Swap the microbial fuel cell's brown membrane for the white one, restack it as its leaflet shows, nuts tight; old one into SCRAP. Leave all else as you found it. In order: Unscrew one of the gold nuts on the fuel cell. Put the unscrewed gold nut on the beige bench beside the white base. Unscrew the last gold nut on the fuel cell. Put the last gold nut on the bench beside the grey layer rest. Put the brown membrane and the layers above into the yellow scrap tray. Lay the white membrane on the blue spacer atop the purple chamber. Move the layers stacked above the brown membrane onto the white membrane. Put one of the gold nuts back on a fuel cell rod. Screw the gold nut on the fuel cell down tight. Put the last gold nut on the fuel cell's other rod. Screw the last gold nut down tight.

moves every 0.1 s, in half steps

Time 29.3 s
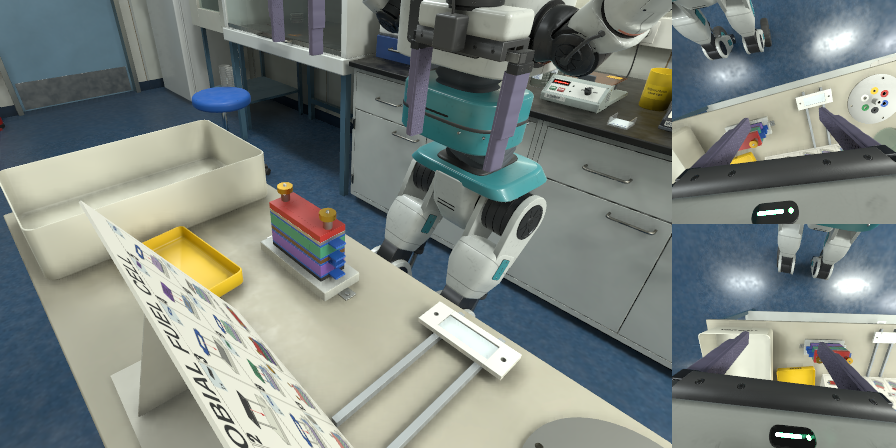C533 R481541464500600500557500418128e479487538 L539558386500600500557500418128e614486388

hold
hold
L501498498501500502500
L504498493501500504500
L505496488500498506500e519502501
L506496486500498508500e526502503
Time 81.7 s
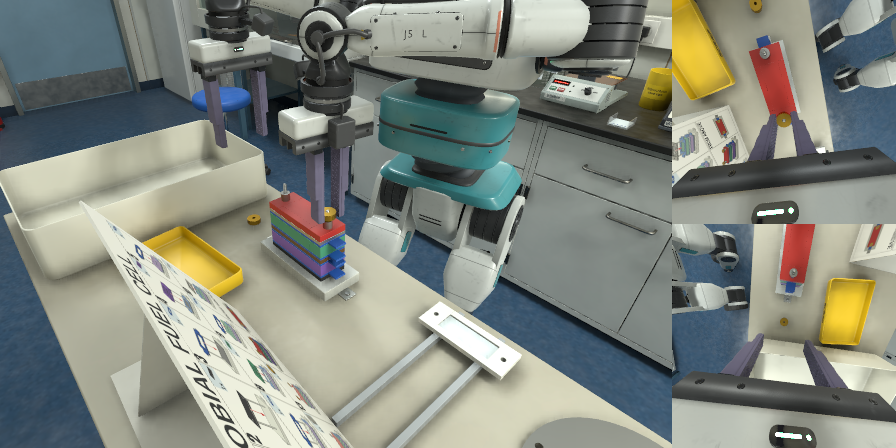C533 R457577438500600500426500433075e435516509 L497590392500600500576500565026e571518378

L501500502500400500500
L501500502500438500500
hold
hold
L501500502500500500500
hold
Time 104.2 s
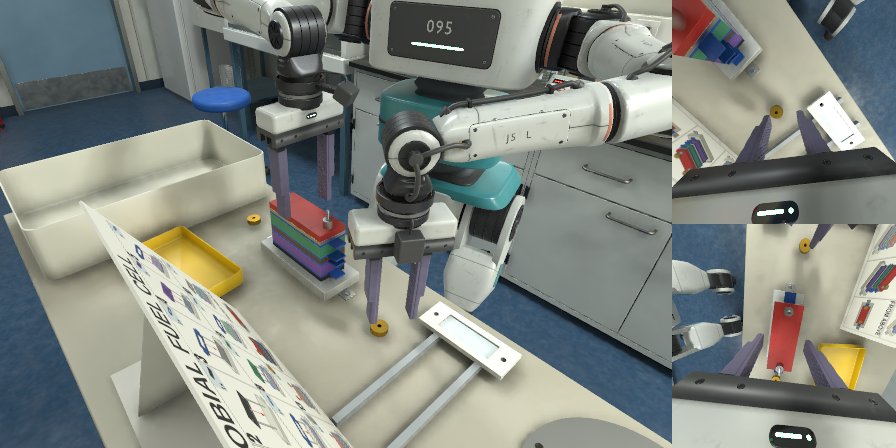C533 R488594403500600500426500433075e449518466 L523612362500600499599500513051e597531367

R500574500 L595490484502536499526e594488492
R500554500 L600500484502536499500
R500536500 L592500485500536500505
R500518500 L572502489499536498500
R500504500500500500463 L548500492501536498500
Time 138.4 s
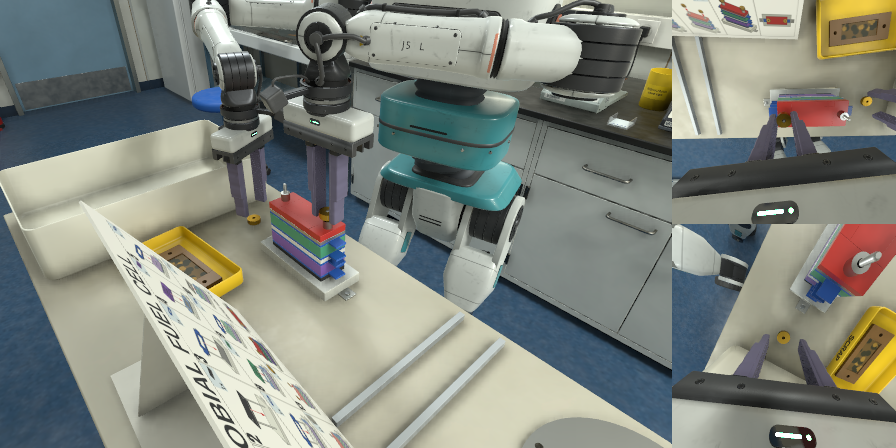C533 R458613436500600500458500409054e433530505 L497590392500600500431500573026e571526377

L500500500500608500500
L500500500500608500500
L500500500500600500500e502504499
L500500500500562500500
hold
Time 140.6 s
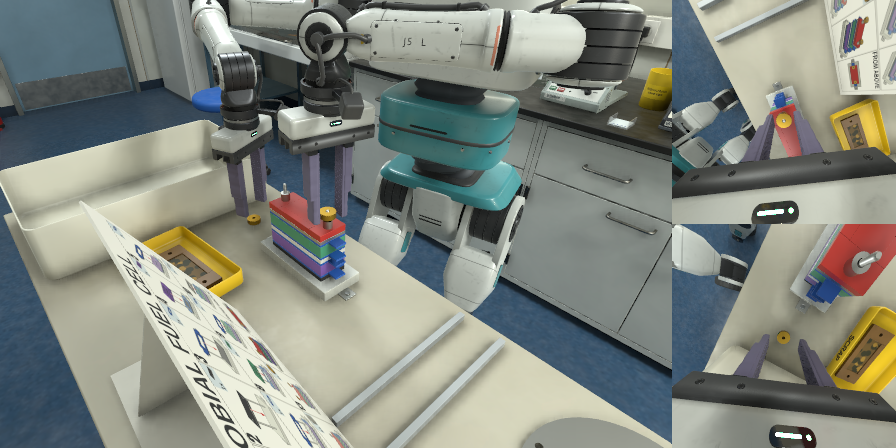C533 R458613436500600500458500409054e433529505 L497590392500600500418500442037e571523377

L500500500499394498500e499490502
L500500500499394498500
L500500500500392500500e501488502
L500500500500392500500
L500500500500392500500e501484504
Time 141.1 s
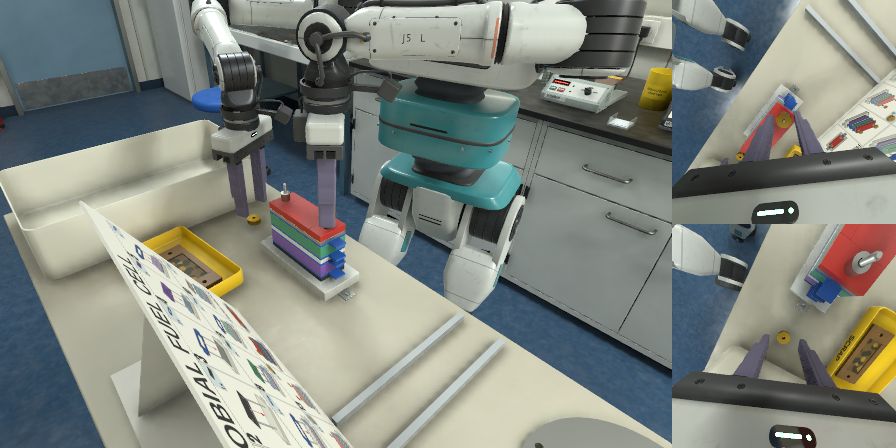C533 R458613436500600500458500409054e433529505 L497590392500600500508500400037e571520378

L500500500500392500500
L500500500500394500500
L500500500500394500500
L502500499500392500500e503484503
L502500499500392500500
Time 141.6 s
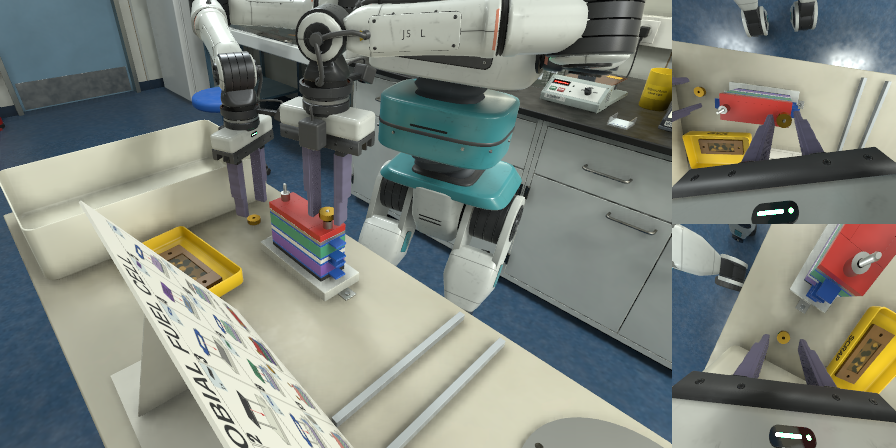C533 R458613436500600500458500409054e433529505 L497590392500600500590500457037e571517379

L498498501501392502500
L500500500500392500500e501486504
L500500500500394500500
L498500501500394500500
L500500500500392500500e500484506
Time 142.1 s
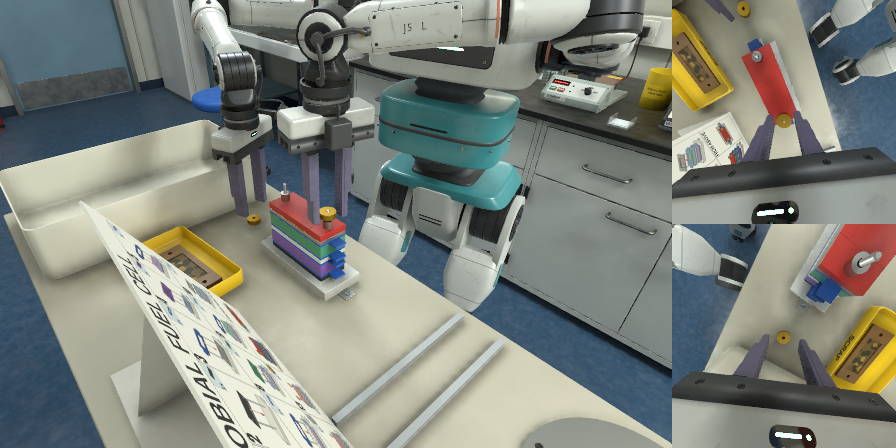C533 R458613436500600500458500409054e433529505 L497590392500600500583500555037e571513380

L500500500500400500476
L501500502500440500500
L500500500500490500500
L500500500500546500500e502500499
L500500500500588500500
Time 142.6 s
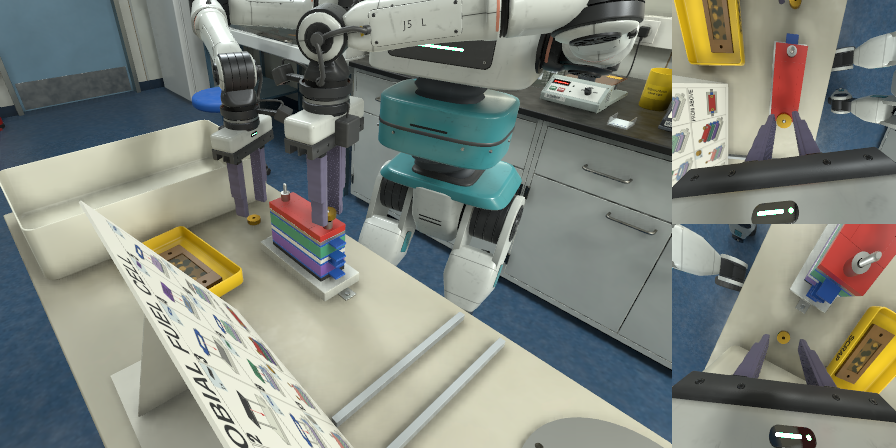C533 R458613436500600500458500409054e433529505 L497590392500600500562500579026e570511381

L500500500500604500500
L500500500500608500500
L500500500500608500500e503512495
L500500500500608500500
L500500500500608500500
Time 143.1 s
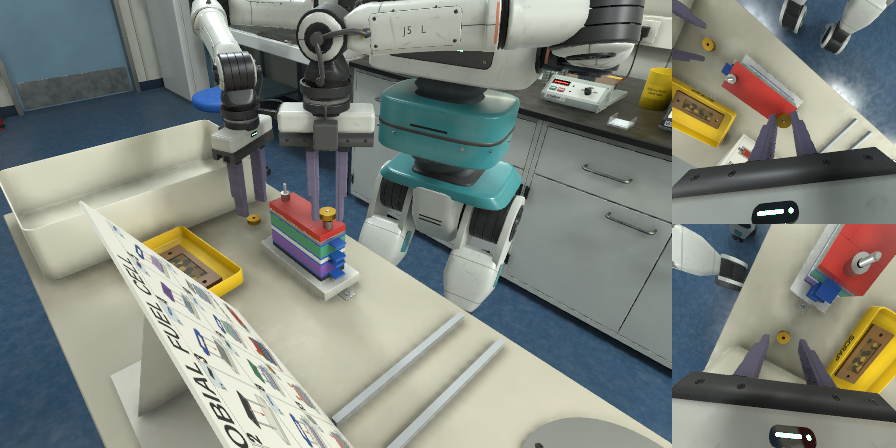C533 R458613436500600500458500409054e433529505 L497590392500600500599500488026e571516379

L500500500500606500500e501508498
L500500500500606500500
L500500500500608500500
L500500500500608500500e499514496
L500500500500608500500
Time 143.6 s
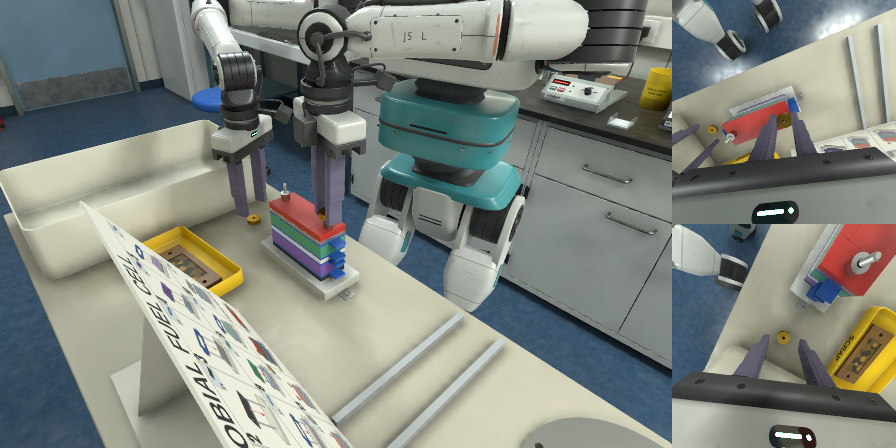C533 R458613436500600500458500409054e433529505 L497590392500600500540500408025e571519378

L500500500500608500500e499508498
L498500501500608500500
L498500501500608500500
L498500501500608500500e498504501
L498500501500606500500
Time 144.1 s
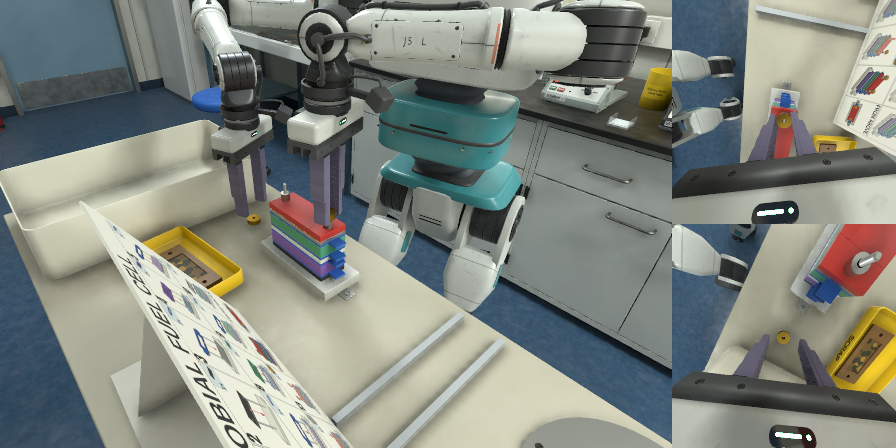C533 R458613436500600500458500409054e433529505 L497590392500600500441500419025e571522377

L500500500500606500500
L500500500500608500500
L500500500500608500500e498506499
L501500502500608500500
L501500502500608500500
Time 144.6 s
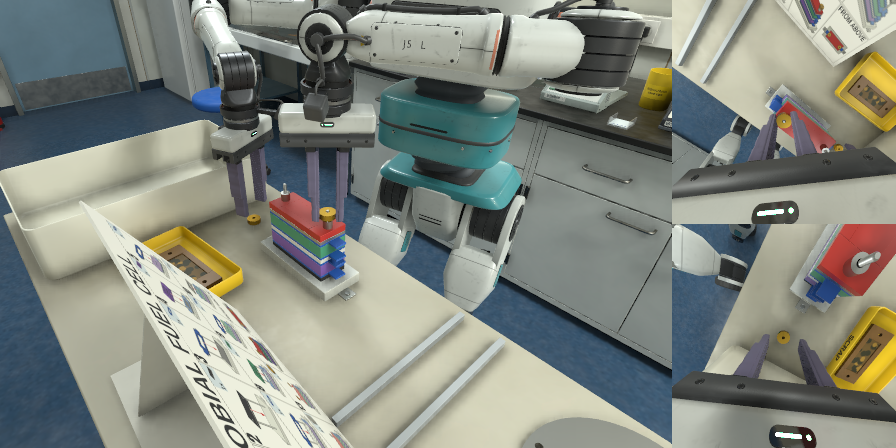C533 R458613436500600500458500409054e433529505 L497590392500600500400500509025e571525377

L501500502500608500500e498504501
L501500502500608500500
L501500502500608500500
L501500502500608500500e500500500
L501500502500608500500
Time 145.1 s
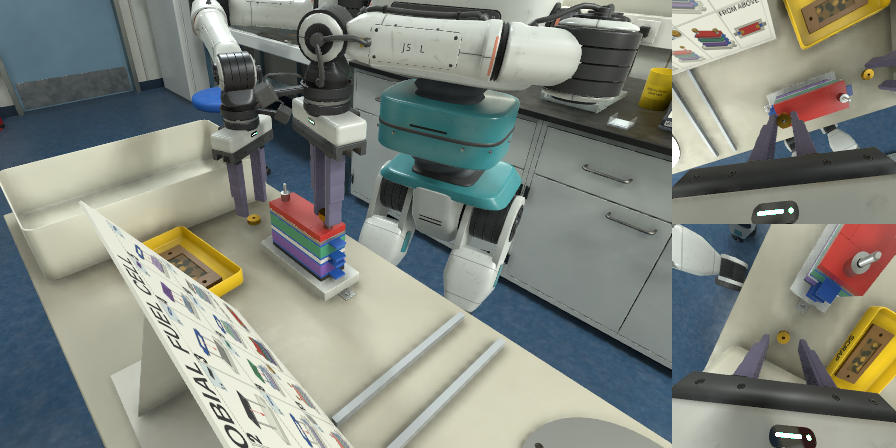C533 R458613436500600500458500409054e433529505 L497590392500600500458500591025e571526377

L500500500500600500500
L500500500499560498500
L500500500500520500500
hold
hold
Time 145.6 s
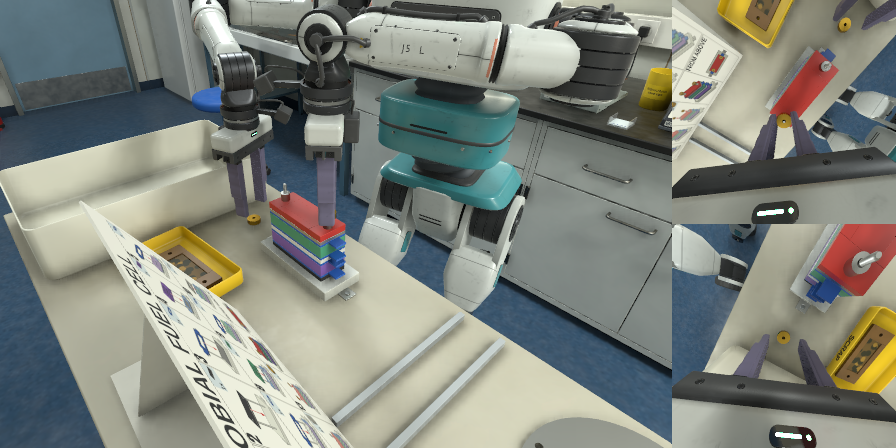C533 R458613436500600500458500409054e433529505 L497590392500600500505500600025e571527377

R501512502500500500494 L500500500500498500512
R501524502500500500492 L500500500500490500500
R499532502 L500500500500452500500
R498534501 L500500500500412500500e500494500
R500530500 L502502499500396500500
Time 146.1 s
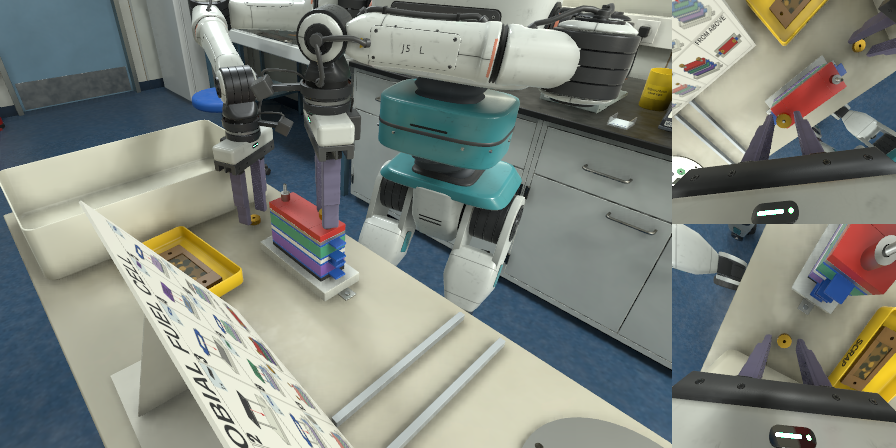C533 R458620437500600500458500409046e433532504 L497590392500600500469500595037e571527377

R500522500 L500500500500392500500e501488502
R500512500 L500500500500392500500
R500502500500500500467 L500498500500392500500
L500500500500392500500
R500500500 L500502500500394500500e499488502
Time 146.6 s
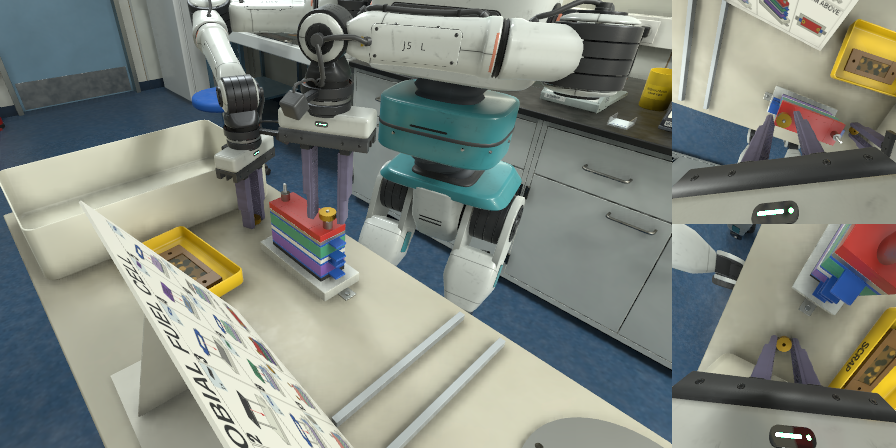C533 R458623437500600500458500409026e433533504 L497590392500600500402500521037e571525377

L500500500500394500500
L500498500500392500500
L500500500500392500500
L500500500500392500500e499488502
L500500500500392500500
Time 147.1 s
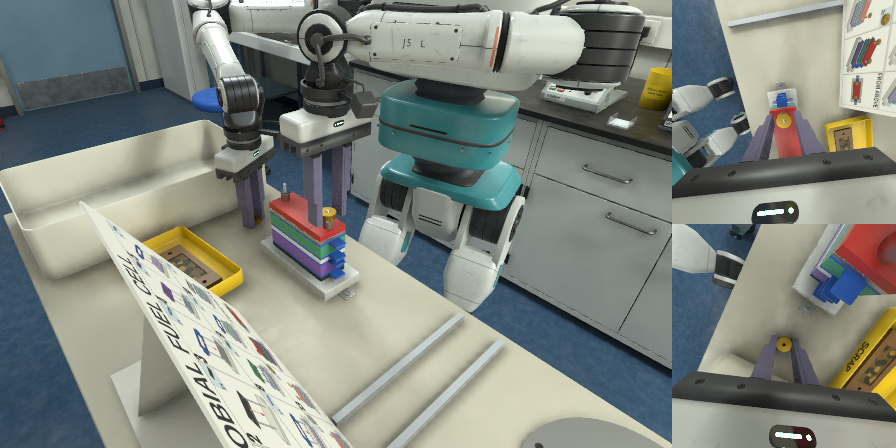C533 R458623437500600500458500409026e433533504 L497591392500600500432499427037e571522377

L500500500500394500500
L500500500500394500500e499490502
R500498500 L500500500502392499500
R500486500 L500500500502392499500e501490502
R500466500 L500500500500392500500
